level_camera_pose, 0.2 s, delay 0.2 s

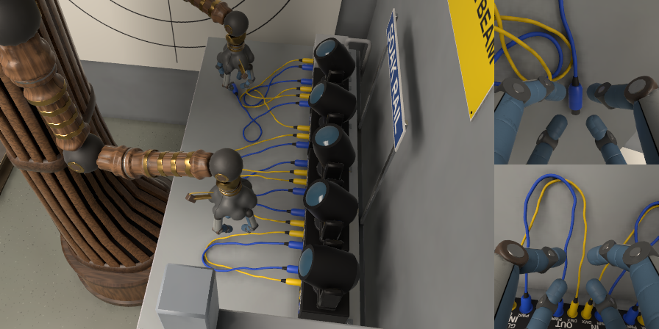R -11 1232 654, 9 100 0, 66 -6 75, 43, tips 0 -31 179, 32 0 179, 1 31 179, -31 0 179. L -24 1322 1294, -2 100 5, -47 3 -88, 43, tips 0 31 179, 31 0 179, 0 -31 179, -32 0 179. Base. Camera 1391, 1 82 57, 100 -2 0
R497808414509600500566494575043t500500500i500500500m500500500r500500500 L494830574498600505453503412043t500500500i500500500m500500500r500500500 B500500500

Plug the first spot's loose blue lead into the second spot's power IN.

Rt500501499i500501500 L494842573500600500453500412040t500497500i497500500m500503500r503500500
